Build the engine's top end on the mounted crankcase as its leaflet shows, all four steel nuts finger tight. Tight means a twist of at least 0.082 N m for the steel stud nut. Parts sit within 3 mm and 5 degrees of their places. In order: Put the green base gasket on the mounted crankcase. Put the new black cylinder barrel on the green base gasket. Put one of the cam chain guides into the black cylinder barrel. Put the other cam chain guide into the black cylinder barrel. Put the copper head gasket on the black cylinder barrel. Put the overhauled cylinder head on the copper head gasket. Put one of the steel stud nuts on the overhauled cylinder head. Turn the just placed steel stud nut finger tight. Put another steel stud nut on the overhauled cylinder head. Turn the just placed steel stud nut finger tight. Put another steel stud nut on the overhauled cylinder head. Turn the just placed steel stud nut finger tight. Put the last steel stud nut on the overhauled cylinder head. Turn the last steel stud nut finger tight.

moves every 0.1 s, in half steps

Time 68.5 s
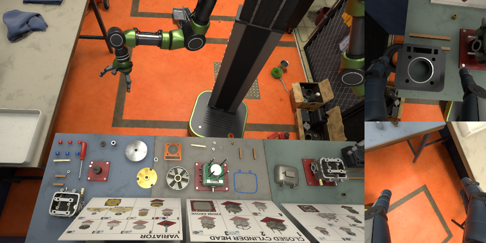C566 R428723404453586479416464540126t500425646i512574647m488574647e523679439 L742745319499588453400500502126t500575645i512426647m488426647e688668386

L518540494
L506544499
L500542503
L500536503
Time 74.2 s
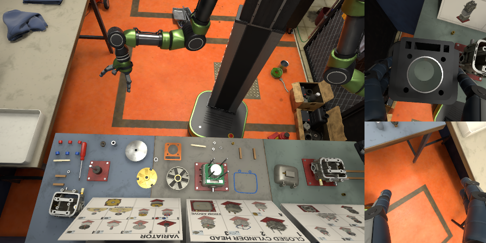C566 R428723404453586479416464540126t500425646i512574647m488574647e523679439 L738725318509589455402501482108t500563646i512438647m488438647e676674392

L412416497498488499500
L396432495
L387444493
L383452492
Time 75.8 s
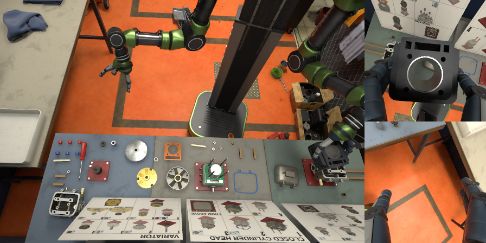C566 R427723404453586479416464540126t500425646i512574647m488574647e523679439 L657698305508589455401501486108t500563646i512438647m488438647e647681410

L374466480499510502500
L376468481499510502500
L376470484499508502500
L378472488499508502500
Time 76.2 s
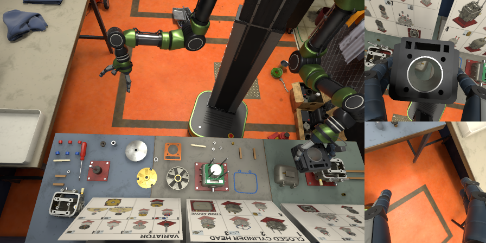C566 R427723404453586479416464540126t500425646i512574647m488574647e523679439 L635694301505589454400501491108t500563646i512438647m488438647e647681406

L380476489499508502500
L380478492499508502500
L380478492499506502500
L380478492499506502500
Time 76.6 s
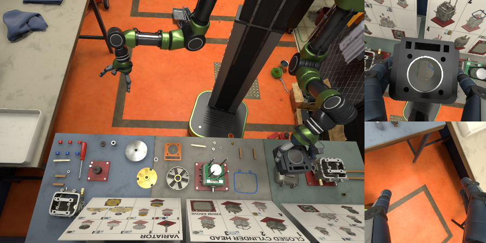C566 R427723404453586479416464540126t500425646i512574647m488574647e523679439 L614691298503589454400501495108t500563646i512438647m488438647e645680401

L380480492499506502500
L381480493499506502500
L383480495499506502500
L383480495499506502500
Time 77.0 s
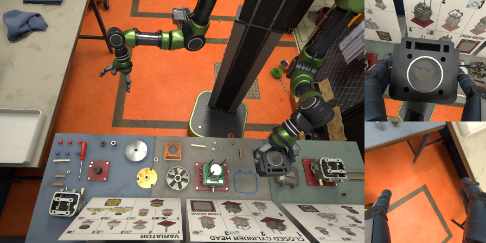C566 R427723404453586479416464540126t500425646i512574647m488574647e523679439 L593690296502589454400501498108t500563646i512438647m488438647e640679393

L386482497499506502500
L390484498499506502500
L396486500
L402490503
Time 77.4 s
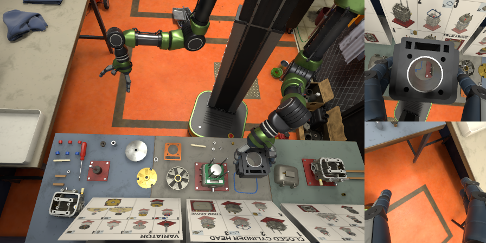C566 R427723404453586479416464540126t500425646i512574647m488574647e523679439 L573688295501589454400501501108t500563646i512438647m488438647e632677386

L408492505
L414494507
L420494507
L432500507
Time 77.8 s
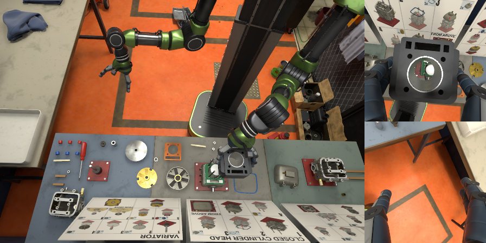C566 R427723404453586479416464540126t500425646i512574647m488574647e523679439 L557689295501589453400501501108t500563646i512438647m488438647e625674382

L445504507
L467510506
L486510504
L499506504
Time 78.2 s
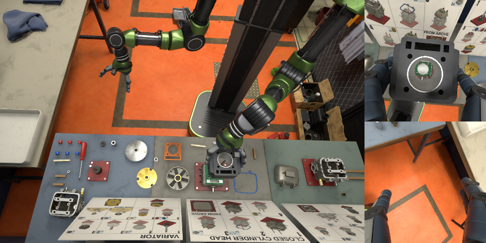C566 R427723404453586479416464540126t500425646i512574647m488574647e523679439 L549692295500589453400501501108t500563646i512438647m488438647e621673381

L502498504
hold
hold
hold
hold
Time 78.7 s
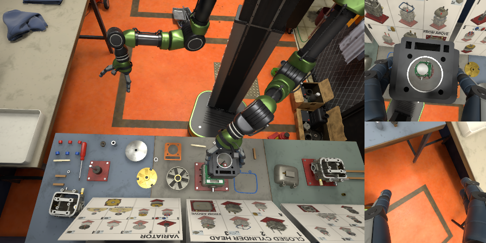C566 R427723404453586479416464540126t500425646i512574647m488574647e523679439 L549693295500588453400501501108t500563646i512438647m488438647e621673381

hold
L505490504
L506488505
hold
hold
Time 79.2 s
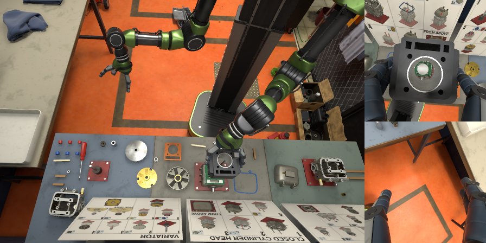C566 R427723404453586479416464540126t500425646i512574647m488574647e523679439 L549693295500588453400501501108t500563646i512438647m488438647e622673381

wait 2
L505494504503502500500
L507496504
L509500505
L508502506501500498500
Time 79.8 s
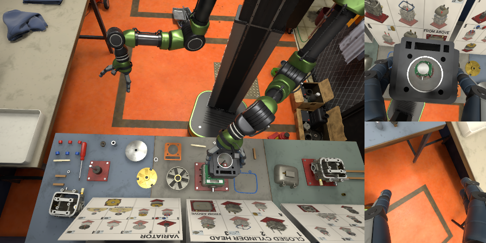C566 R427723404453586479416464540126t500425646i512574647m488574647e523679439 L549693295500589454400501502108t500563646i512438647m488438647e622673381

L506502505
L503502505
L503500505
L503502505
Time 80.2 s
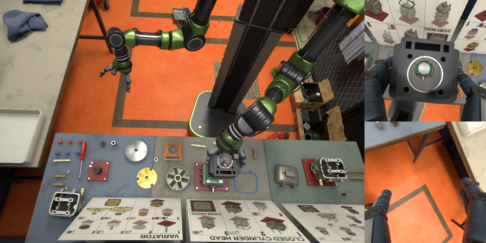C566 R427723404453586479416464540126t500425646i512574647m488574647e523679439 L550696296501589455400502502108t500563646i512438647m488438647e622673382

L503502503
L503502503
L503502503
L503502505
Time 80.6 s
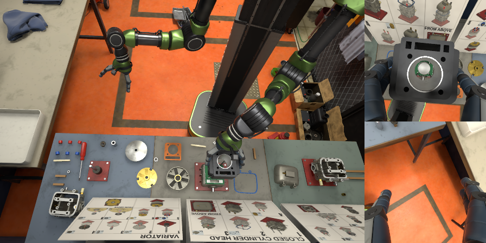C566 R427723404453586479416464540126t500425646i512574647m488574647e523679439 L550698295501589455400502502108t500563646i512438647m488438647e623673382

L503502505
L502500504
hold
hold
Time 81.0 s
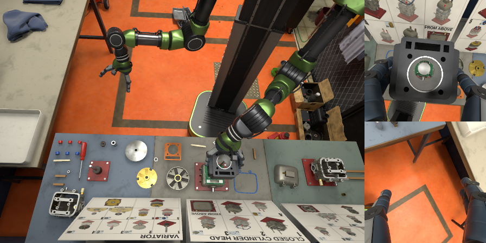C566 R427723404453586479416464540126t500425646i512574647m488574647e523679439 L550700295501589455400502502108t500563646i512438647m488438647e623673382

hold
L505500504
L505512504
L505526504
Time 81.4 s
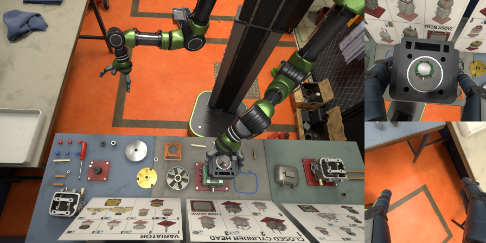C566 R427723404453586479416464540126t500425646i512574647m488574647e523679439 L550702295501589455400502502108t500563646i512438647m488438647e623674383

L503534505
L503540505502500501500
L503544505
L503544503
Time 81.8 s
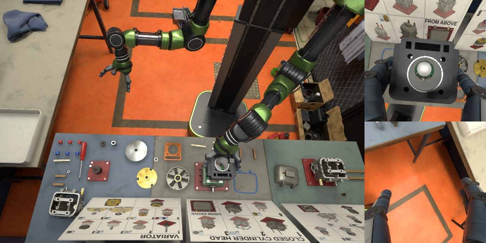C566 R427723404453586479416464540126t500425646i512574647m488574647e523679439 L550711295500590456400502502108t500563646i512438647m488438647e624674384

L503542503
L503538503
L503532505
L503524505
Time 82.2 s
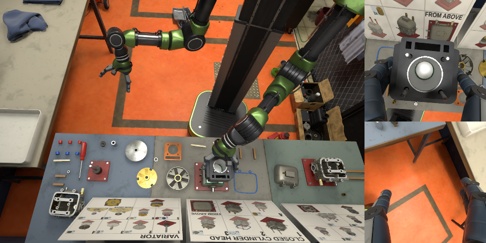C566 R427723404453586479416464540126t500425646i512574647m488574647e523679439 L550719295500590456400502502108t500563646i512438647m488438647e625675384

L503518505
L502516504
L502518504
L502522504
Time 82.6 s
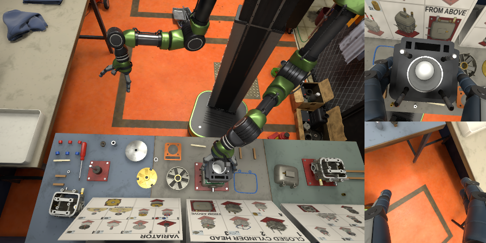C566 R427723404453586479416464540126t500425646i512574647m488574647e523679439 L550724295500590456400501502108t500563646i512438647m488438647e625675385

L502524504
L505526504
L503526503
L505522504
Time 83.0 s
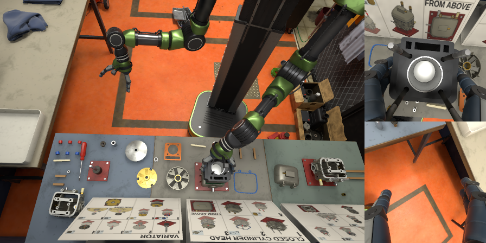C566 R427723404453586479416464540126t500425646i512574647m488574647e523679439 L550728295500589455400501502108t500563646i512438647m488438647e625675385

L505522504
L505522504500498500500i500526502
hold
hold
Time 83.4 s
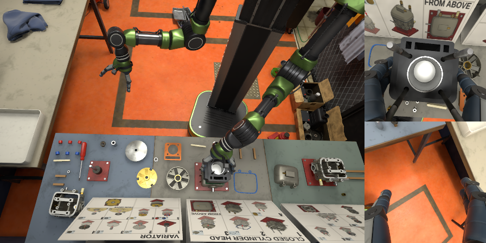C566 R427723404453586479416464540126t500425646i512574647m488574647e523679439 L550729295500590456400501503108t500563646i512438647m488438647e625674384

hold
L505520504t500466501i500527501m500528501
hold
L505522504
L505526504496492499500
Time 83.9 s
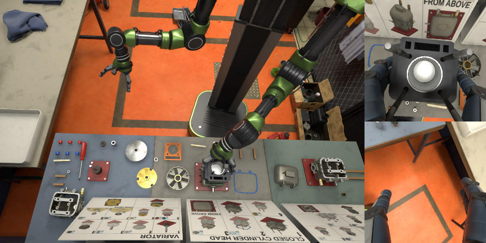C566 R427723404453586479416464540126t500425646i512574647m488574647e523679439 L550729295499590456400501504108t500562646i512437647m488437647e625674384

L505530504
L506534505
L505538504
L505544504
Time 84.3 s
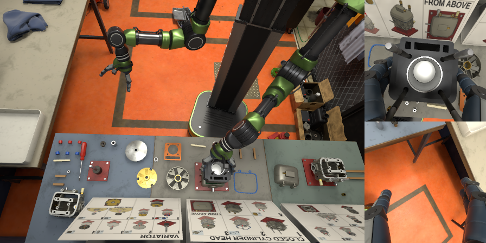C566 R428723404453586479416464540126t500425646i512574647m488574647e523679439 L550729295500590456400501503108t500562646i512437647m488437647e624674383

L498494499500500500500
hold
hold
hold
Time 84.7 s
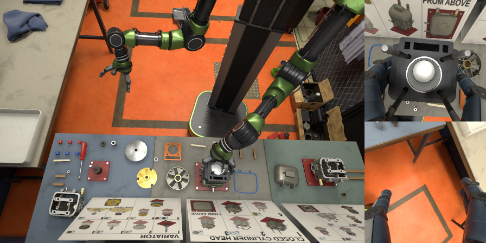C566 R427723404453586479416464540126t500425646i512574647m488574647e523679439 L549729295499590457400502505108t500561646i512436646m488436647e624674383

hold
hold
L501492498
L501488498
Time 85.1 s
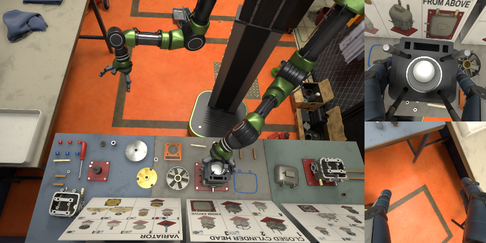C566 R427723404453586479416464540126t500425646i512574647m488574647e523679439 L549729295499590457400501505108t500561646i512436646m488437647e624674384

hold
L500488500
hold
hold
L500488500494498501500
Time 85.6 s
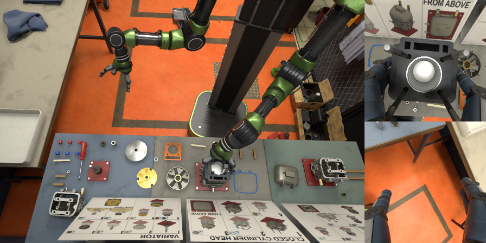C566 R427723404453586479416464540126t500425646i512574647m488574647e523679439 L549728295500590456400501504108t500561646i512436646m488437647e625674384

L502490501490496502500
L502490501486496501500
L502490501486496501500
L500492503483498502500
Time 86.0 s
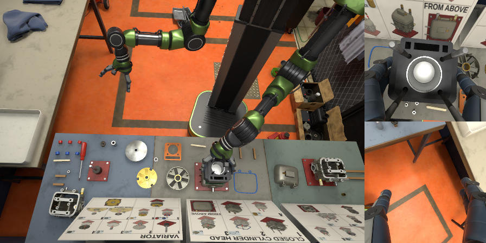C566 R427723404453586479416464540126t500425646i512574647m488574647e523679439 L550728295499588452400501503108t500562646i512437647m488437647e626675385

L500494503482498500500
L500496503483496499500
L500496503484496500500
hold
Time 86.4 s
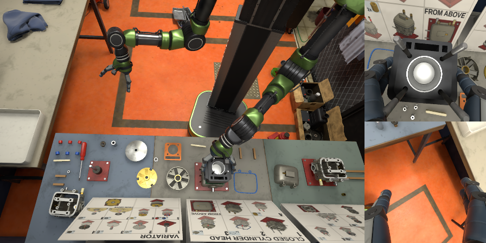C566 R427723404453586479416464540126t500425646i512574647m488574647e523679439 L550728295499584446400500501108t500562646i512437647m488437647e627676388

L499496502491498498500
hold
hold
L500492500
hold
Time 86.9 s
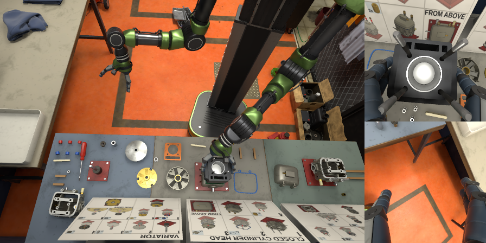C566 R427723404453586479416464540126t500425646i512574647m488574647e523679439 L550728296500583444400500501108t500562646i512437647m488437647e628676389

L500494500
L500498500501500498500
L500502500
L500506500
L500508500
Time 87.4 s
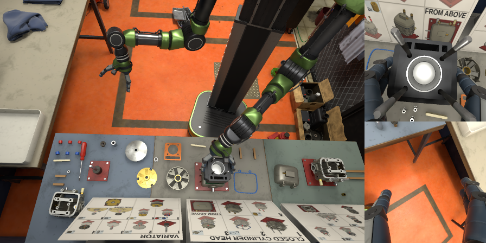C566 R427723404453586479416464540126t500425646i512574647m488574647e523679439 L550729296500583444400500501108t500562646i512437647m488437647e627676389

L500508500
L500506500
L500506500
L500506500
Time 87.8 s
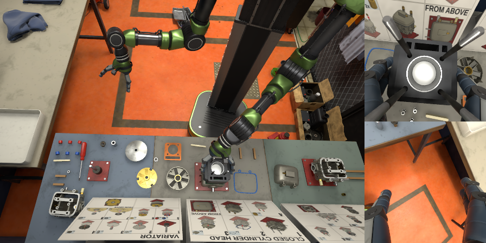C566 R427723404453586479416464540126t500425646i512574647m488574647e523679439 L550732296500583444400500501108t500562646i512437647m488437647e627676389

L500506500
L500506500
L500508500
L500508500
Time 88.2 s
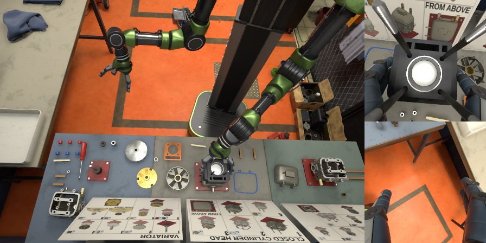C566 R427723404453586479416464540126t500425646i512574647m488574647e523679439 L550734296500583444400500501108t500562646i512437647m488437647e627676389

L500508500
L501508498
L501508498
hold
